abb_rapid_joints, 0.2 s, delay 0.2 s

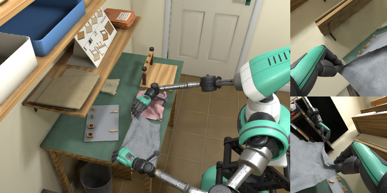R joints 70 19 -57 39 -31 59 67, 688 -25 109, 36 71 -61, -1 66 76, 0, tips 13 39 125, 20 50 126, 4 49 125, -13 47 122, -28 49 110. L joints 63 60 -66 85 1 -3 72, 702 282 119, 63 -22 -74, -70 26 -67, 0, tips 12 -46 123, 21 -49 125, 4 -50 127, -13 -47 122, -28 -49 110. Torso joints 198. Base. Camera 360 1049 1286, 19 -71 -67, -97 -26 0
T_ROB_R: MoveAbsJ [70.1,18.9,-56.9,39.3,-31.4,59.0,66.6], vmax, fine, tool0;
T_ROB_R: g_MoveTo 0.0;
T_ROB_R: Set_thumb [12.7,38.9,125.3];
T_ROB_R: Set_index [19.9,50.4,125.6];
T_ROB_R: Set_middle [4.1,48.8,125.1];
T_ROB_R: Set_ring [-12.5,47.0,121.8];
T_ROB_R: Set_little [-28.1,48.9,109.6];
T_ROB_L: MoveAbsJ [63.4,60.5,-65.7,85.2,1.2,-2.8,71.9], vmax, fine, tool0;
T_ROB_L: g_MoveTo 0.0;
T_ROB_L: Set_thumb [12.3,-46.1,123.3];
T_ROB_L: Set_index [21.3,-48.5,125.1];
T_ROB_L: Set_middle [3.5,-49.8,126.7];
T_ROB_L: Set_ring [-12.8,-46.5,121.8];
T_ROB_L: Set_little [-28.1,-49.2,109.6];
Set_torso [197.7];
Set_base [0.0,0.0,0.0];

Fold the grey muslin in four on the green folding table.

T_ROB_R: MoveAbsJ [69.5,17.5,-56.5,36.1,-31.1,60.5,64.4], vmax, fine, tool0;
T_ROB_R: Set_thumb [16.5,60.9,116.7];
T_ROB_R: Set_index [19.5,38.0,120.9];
T_ROB_R: Set_middle [4.2,44.4,123.0];
T_ROB_R: Set_ring [-12.5,47.5,121.7];
T_ROB_R: Set_little [-27.9,49.6,109.5];
T_ROB_L: MoveAbsJ [55.7,61.6,-58.8,88.8,-1.0,-3.7,71.3], vmax, fine, tool0;
T_ROB_L: Set_thumb [16.8,-60.2,117.2];
T_ROB_L: Set_index [19.9,-39.2,121.2];
T_ROB_L: Set_middle [4.6,-41.8,122.5];
T_ROB_L: Set_ring [-12.8,-47.2,121.8];
T_ROB_L: Set_little [-27.9,-50.0,109.5];
Set_base [-0.1,0.0,0.0];
